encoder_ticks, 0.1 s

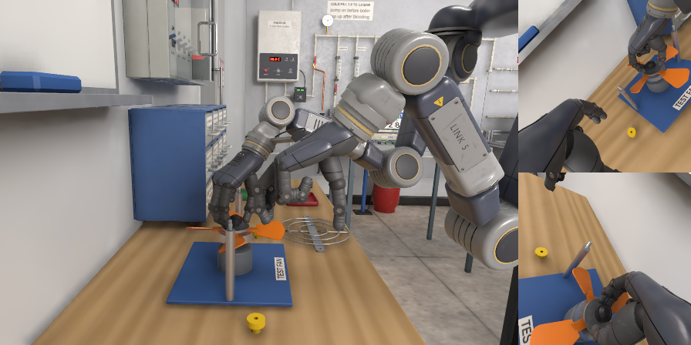R joints -33 38 25 75 3 -78 -32, 570 5 116, 0 -1 -100, 76 65 -1, 33, tips 15 23 124, 23 70 125, 6 71 125, -9 40 66, -22 40 58. L joints -10 23 24 116 8 -104 -25, 464 218 197, 0 0 -100, -97 26 0, 84, tips 15 3 124, 24 -97 126, 7 -96 125, -10 -40 66, -21 -39 59. Torso joints 536. Base. Camera 521 693 359, 1 -98 -21, -100 -1 2
1668,2476,2334,2901,2083,1165,1687,33,15,23,124,23,70,125,6,71,125,-9,40,66,-22,40,58,1934,2314,2322,3366,2145,862,1758,84,15,3,124,24,-97,126,7,-96,125,-10,-40,66,-21,-39,59,536,0,0,2048

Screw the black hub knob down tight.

1769,2564,2311,2752,2236,1047,1336,30,15,25,124,23,69,125,6,68,125,-10,40,65,-22,39,59,1934,2314,2322,3366,2145,862,1758,85,15,3,124,24,-97,126,7,-97,125,-10,-40,66,-22,-39,59,536,0,0,2048
